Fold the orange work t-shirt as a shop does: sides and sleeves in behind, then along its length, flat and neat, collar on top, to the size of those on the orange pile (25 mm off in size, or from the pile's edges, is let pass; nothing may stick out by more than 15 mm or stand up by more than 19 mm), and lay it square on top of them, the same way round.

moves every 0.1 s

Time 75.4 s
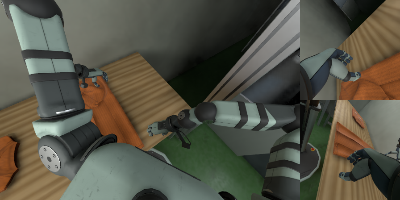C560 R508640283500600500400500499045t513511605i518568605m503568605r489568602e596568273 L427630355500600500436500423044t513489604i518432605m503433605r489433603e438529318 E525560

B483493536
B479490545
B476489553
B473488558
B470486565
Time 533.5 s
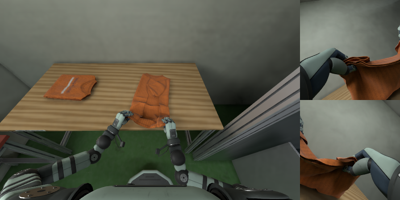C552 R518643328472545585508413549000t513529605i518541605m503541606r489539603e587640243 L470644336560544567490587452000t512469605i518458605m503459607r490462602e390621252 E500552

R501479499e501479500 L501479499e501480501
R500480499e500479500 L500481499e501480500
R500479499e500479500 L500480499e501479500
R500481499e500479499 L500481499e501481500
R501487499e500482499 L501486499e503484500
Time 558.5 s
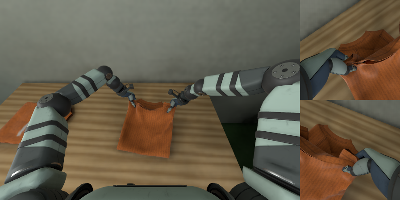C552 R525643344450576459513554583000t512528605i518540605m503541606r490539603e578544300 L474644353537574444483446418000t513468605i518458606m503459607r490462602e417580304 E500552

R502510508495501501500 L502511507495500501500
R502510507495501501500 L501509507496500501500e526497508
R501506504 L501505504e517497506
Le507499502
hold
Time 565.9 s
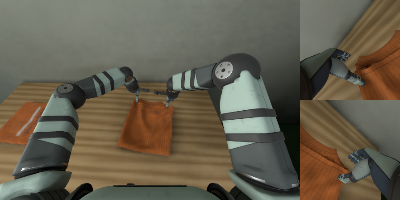C552 R528647360492598480534521592058t513505604i518575605m503575605r489575602e548544305 L476646372501599484503484401080t513507604i518414605m503414605r489414602e432573309 E500552

R501514499 L500514498
R500514499 L500515499
R500511499 L500512499
R500509499 L500509499
R500505499 L500505498e501507500
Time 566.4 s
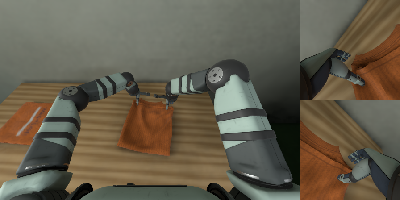C552 R528654360493598480534521592058t513505604i518575605m503575605r489575602e547549307 L476653372500599485503485401080t513507604i518415605m503414605r489414602e433576309 E500552

Le502505500
hold
hold
R500501499 L500502499
R500503499 L500505499
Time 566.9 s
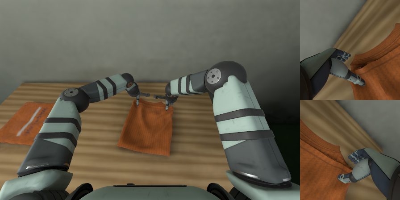C552 R528655361493598480534521592058t513505604i518575605m503575605r489575602e547550307 L476654372500599485503485401080t513507604i518415605m503414605r489414602e433578309 E500552

R501504498 L500506498
R501504498 L500506498
R500504498 L500506498
R500504499 L500506498
R500503499 L500504499
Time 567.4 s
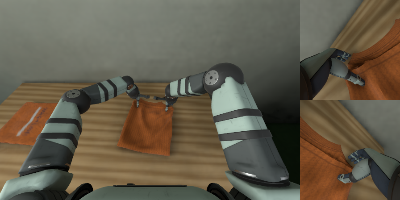C552 R528657360493598480534521592058t513505604i518575605m503575605r489575602e547552308 L476658371500599485503485401080t513507604i518415605m503414605r489414602e433580309 E500552

R500502499 L500503499
R500502499 L500502498
L500502498
R500501498
Lt500497501m500502501r500502500
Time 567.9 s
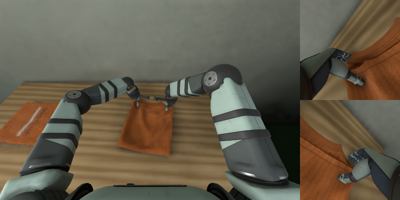C552 R528658361493598481534521592058t513504604i518575605m503575605r489575602e547553308 L476659372500599485503485401080t513507604i518415605m503414605r489414602e433581309 E500552

Lt500491502i500503501m500504501r500505500
Lt500486503i500506502m500506501
Lt500491501i500505501m500505500r500503500
Lt500498500i500501500m500503500r500502500
Ri500500501 Lt500503499r500502500
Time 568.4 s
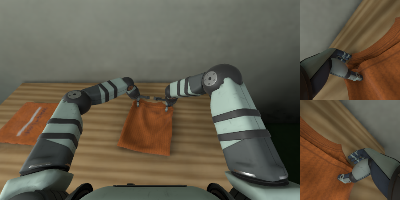C552 R528658361493598481534520592058t513504604i518575605m503575605r489575602e547553308 L476659372500599485503485401065t513496606i517420607m503418605r489420602e433581309 E500552

Rm500500501 Lm500501500r500503500
Lt500503499
Ri500501500 Lt500503499i500499499
Lt500499500i500501500m500502501
L500501497501500500500t501484501i500509501m500507501r500501500
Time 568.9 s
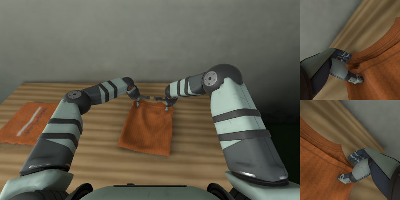C552 R528658361493598481534520592058t513504604i518574606m503575606r489575602e547553308 L476659372500599485503485401069t513500605i518419606m503418605r490422602e433581309 E500552

L500501495503500500500t502467498i500519501m500512500
Rm500500499 L499501495t502460492i499523499m500514499r500501500
L499500496500500500500t502468489i499519497m500512498r500503500
L500501497498500500500t503469483i500526491m501524496r500507500
L500500497t501488493i500517494m500518497r500509500
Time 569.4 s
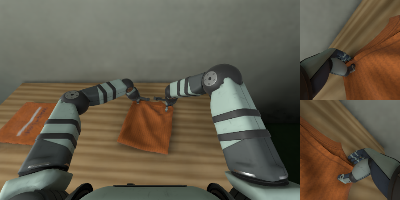C552 R528658361493598481534520592058t513504604i518574606m503575605r489575602e547553308 L476660370500599486503486401007t514461599i517443605m504439604r490426602e432581309 E500552

Ri500501499 L500500496499500500500t500499500i500510497m500510499r500511500
L500501496499500500500t499504502i499506498m500504500r500511500
Rm500500501 L500501496498500500500t499506503i500504500r500511500
L500501495498500500500t499507503i500503500m500503500r500511500
L500501495498500500500t500507503i500502500r500510500
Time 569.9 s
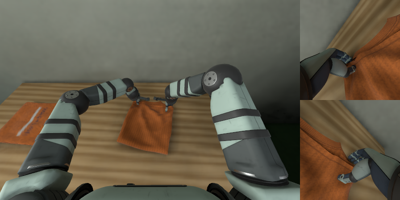C552 R528658361493598481534520592058t513504604i518575605m503574605r489575602e547553308 L476660368501599484503484401009t513467602i517445605m504446604r490443603e431580309 E500552

L500500495498500500500r500508500
L500500496497500500500t500504502i500501500m500500501
Ri500500501 L500500496497500500500t500504501m500500501
Rm500501500 L500500496497500500500r500502499
L500500496497500500500m500501500r500502499
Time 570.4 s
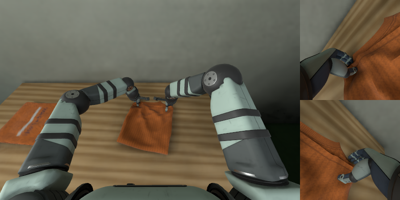C552 R528658361493598481534520592058t513504604i518575605m503574605r489575602e547553308 L476660367501598479503479402014t513472604i517445605m503447605r489450603e432580309 E500552

L501500497
Ri500499500 L501500498499500500500
L500500498
hold
hold
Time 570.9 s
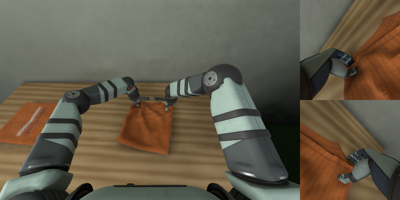C552 R528658361493598481534520592058t513504604i518575605m503575605r489575602e547553308 L476660366501597476503476403014t513473604i517445605m503448605r489451602e433580309 E500552

L500499499498500501500t499502501
L500498500497501501500t499506501i500497500m500496500r500495501
L501498502496501500500t499512501i500490501m500488501r500490501
L500498503495501500500t500516500i500486500m500484500r500480500
L500498504494501500500t500514500i500489500m500487500
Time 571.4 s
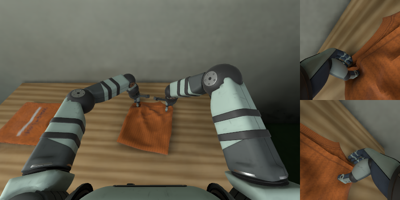C552 R528658361493598481534520592058t513504604i518575605m503575605r489575602e547553308 L476659367500595469501469405037t513486605i517436605m503435606r489436603e437580310 E500552

L501498505493501500500t500511500i500490500
L501500506493501500500t500505500i500492500m500496500
L501500506494502500500t500501500i501492500m500497500
L500500505496501500500t500499500m500497500r500499500
L500501505498500500500i501492499
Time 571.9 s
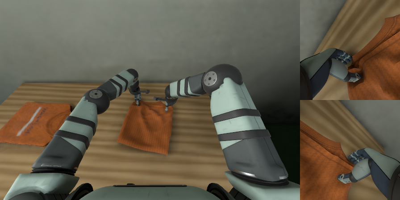C552 R528658361493598481534520592059t513504604i518575605m503575605r489575602e547553308 L476658370500592460500460408048t512492605i518432605m503430605r489430602e450580310 E500552

L499503505499500501500m500498500
L500501507i500492500
L502499510501500500500
Ri500498499 L502499509m500497501
L498501507m500501500
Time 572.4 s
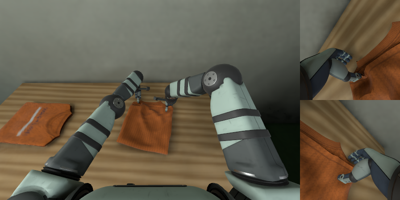C552 R528658361492598481534520592058t513504604i518575605m503575605r489575602e546553308 L476657376500592460499460408051t512492605i518428605m503428605r489430602e464584308 E500552

Ri500499500 L498501505
L499501504
Ri500501501m500499501 L499501503499500500500i499497500
hold
Ri500501500
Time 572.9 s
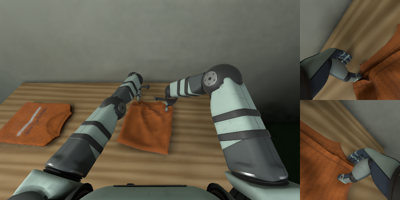C552 R528658361493598481534520592058t513504604i518574605m503575605r489575602e547553308 L477657379500591459499459409050t512492605i517428605m503430605r489430602e465586307 E500552

Li500498500
Ri500502500
Ri500501500 Lt500502500i500496500m500498500r500497500
L498498497501502500500t500506500i500492500m500494500r500494500e496495501
L498495496501505500500i500490500r500494500e493486504
L499491496502508500500e488477507
L499487496503510500500i500501500e484475505
